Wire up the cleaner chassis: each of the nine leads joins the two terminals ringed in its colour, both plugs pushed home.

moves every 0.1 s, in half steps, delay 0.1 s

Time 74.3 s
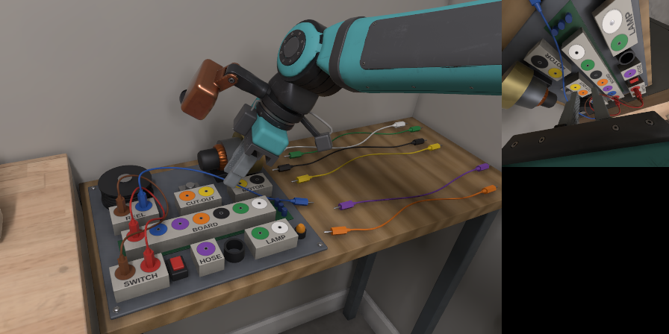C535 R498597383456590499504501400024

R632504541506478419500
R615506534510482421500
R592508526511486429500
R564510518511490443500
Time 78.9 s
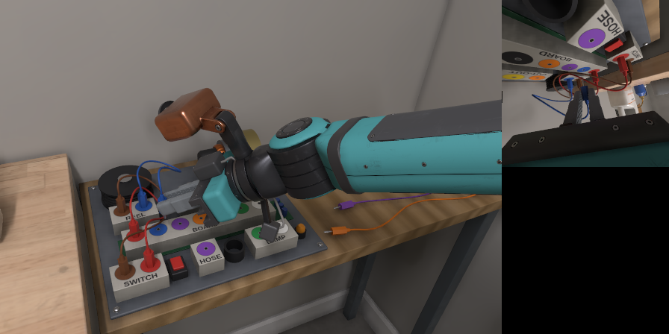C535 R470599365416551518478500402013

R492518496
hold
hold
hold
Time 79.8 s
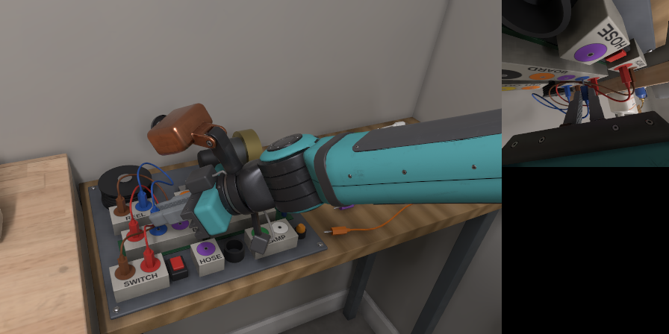C535 R468603364416551518479500402013

R462498519
R461498518
R466498517
R474496511
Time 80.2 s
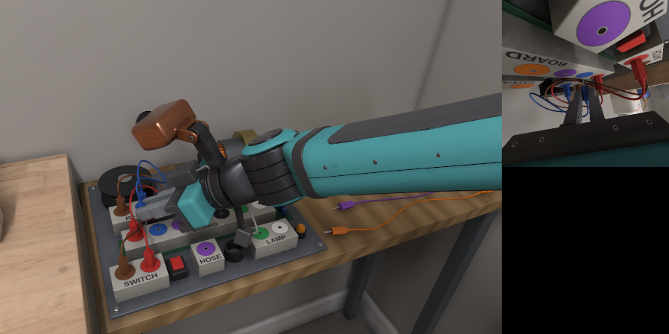C535 R462604368416551518479500402013

R492496503
R527492486
R556492472
R563492468
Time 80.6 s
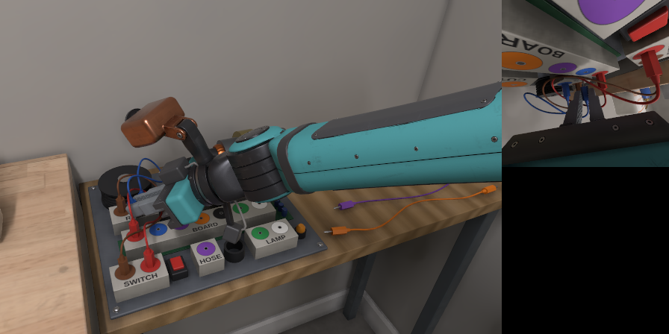C535 R459603369416551518479500402013

R549496472
R527500483
R513500494
R504502499
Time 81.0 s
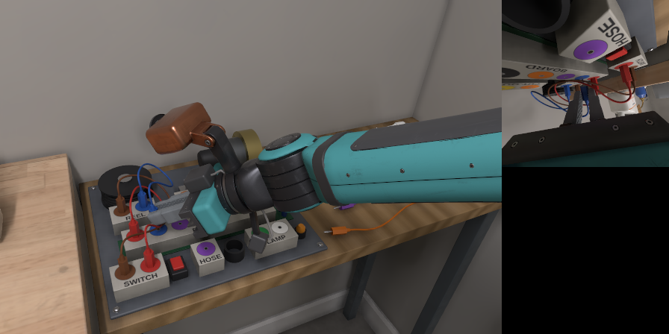C535 R468603364416550518479500402013

R502506499
R502508499
R502510499
R502512499499500498500
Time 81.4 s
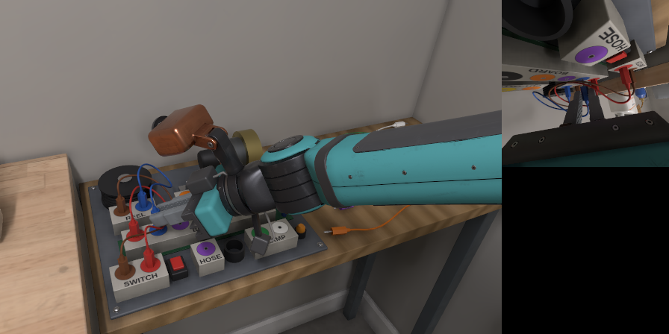C535 R468603364415550519479500402013

hold
hold
R502500499
R502492499
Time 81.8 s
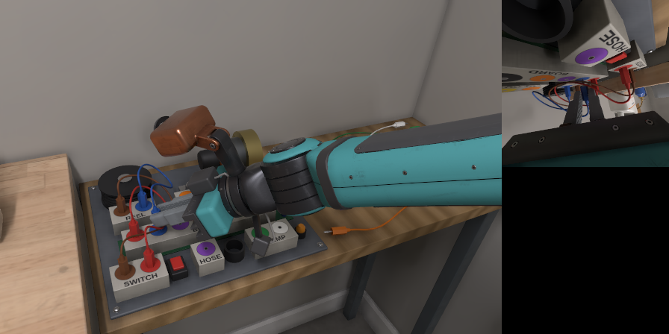C535 R468603364415549518479500402013

R502486499
R500484497
R500492497
R500500497
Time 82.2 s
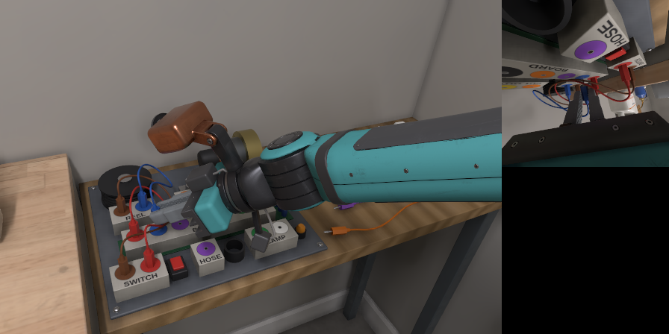C535 R468602364416551518479500402013

R502502499
hold
hold
R502500499500500507500
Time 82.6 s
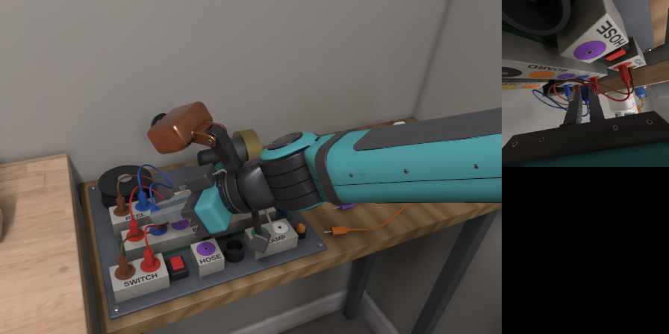C535 R468602364416551518479500402013

R500500500503500515500
hold
hold
R502500499
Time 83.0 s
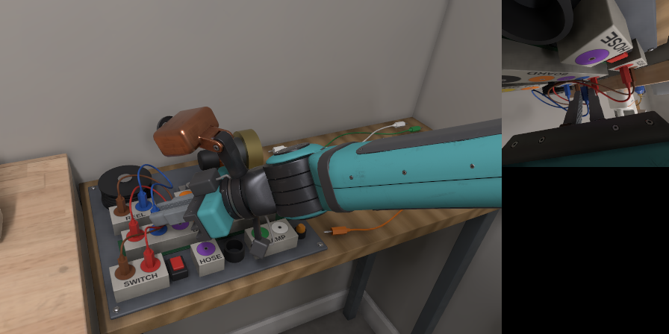C535 R468603364413545519479500402013

R502504499
R502510499
R502510499
hold
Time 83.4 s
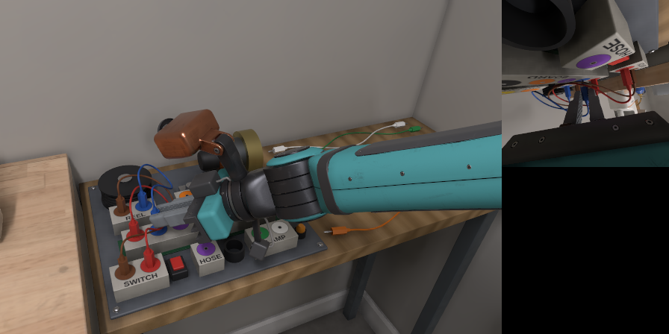C535 R468604365413545519479500402013

R502504499500500500500
hold
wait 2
R502510499
R502520499
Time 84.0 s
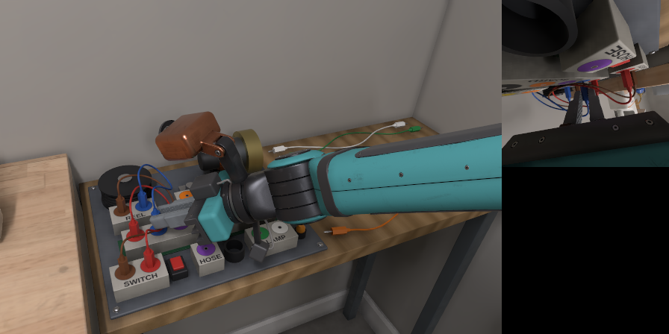C535 R468605365412544519479500402013

R502526499
R502528499
R502526499
hold
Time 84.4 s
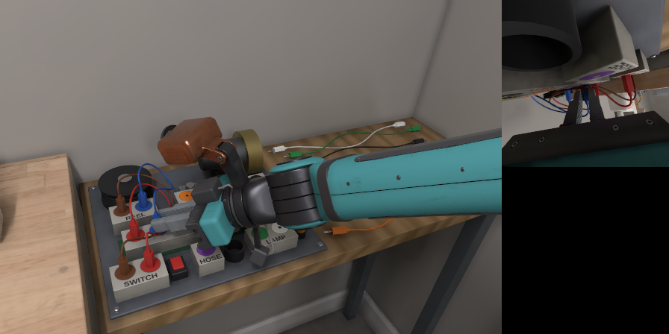C535 R468607364412543519479500402013

R502510499
R502502499
R502498499
R502496499
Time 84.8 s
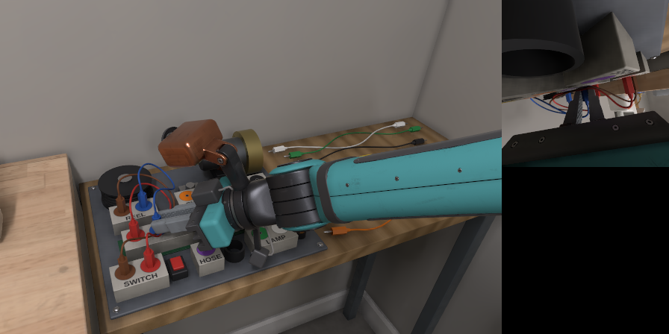C535 R468607365412543519479500402012

R502494499
hold
hold
R502494499500500500512
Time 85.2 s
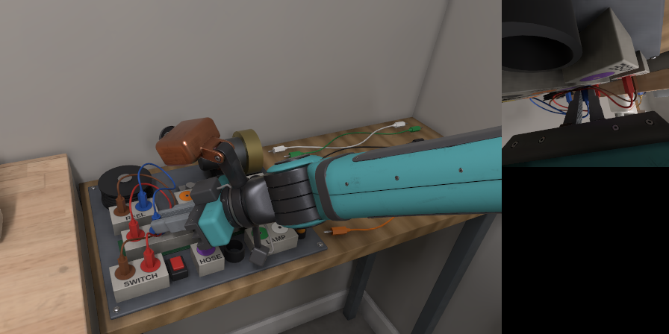C535 R468607364413545519479500402012

hold
hold
hold
R503496498
R518486494
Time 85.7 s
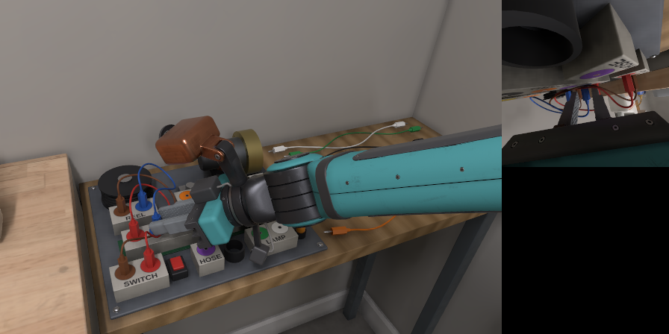C535 R468606365413545519479500402024

R537476491499500496500
R554466486497502485500
R564464484494504475500
R567464484494506467500
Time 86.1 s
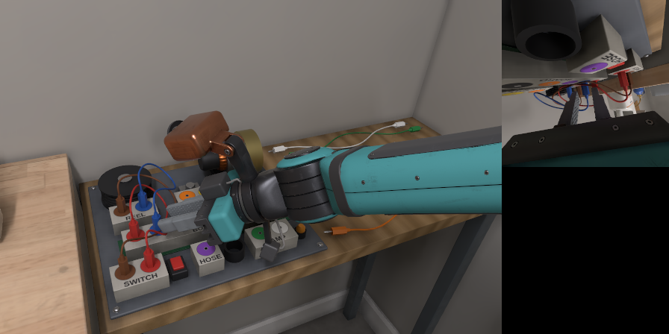C535 R473604363414547518479499402024

R569472490492510464500
R566480500489516461500
R563488506488522459500
R565492512486526456500
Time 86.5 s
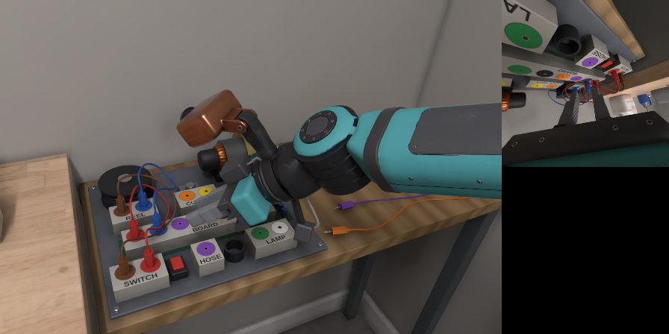C535 R485598361426565520474499403024

R573494519482536454500
R582494530478546452500
R591496538474556453500
R596496542471562452500
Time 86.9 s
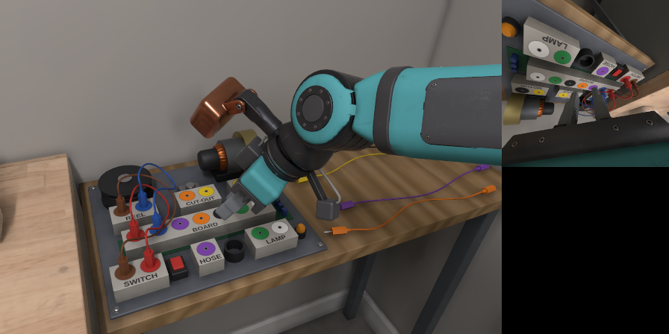C535 R497598365451584523455499411024

R596498545466564456500
R596498545462564461500
R594500546458566466500
R593500544456566470500
